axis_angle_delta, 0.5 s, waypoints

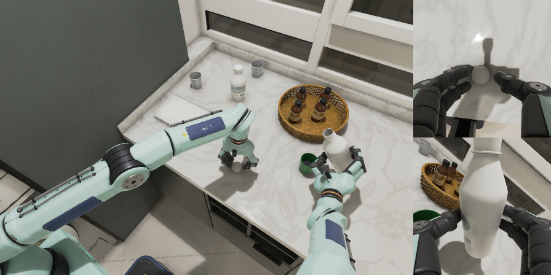R 913 -369 152, 96 17 -23, 27 -80 53, 66, tips 0 -47 176, 15 43 178, -15 42 178. L 751 -68 42, 0 0 -100, 23 -97 0, 43, tips 0 33 177, 15 -32 178, -15 -32 178. Camera 336 -329 934, 41 40 -82, 60 -80 -10

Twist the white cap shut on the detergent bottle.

right position: 0.0 0.0 0.1; rotation: -0.88 -0.32 0.34 0.3; gripper: 5.2; thumb: 0.0 2.4 -0.5; index: 0.0 -2.0 -0.4; middle: 0.0 -1.9 -0.4
left position: 0.0 0.0 -2.0; rotation: -0.47 -0.88 -0.11 0.6; gripper: 1.6; thumb: 0.0 -0.9 0.0; index: 0.0 0.9 0.0; middle: 0.0 0.9 0.0
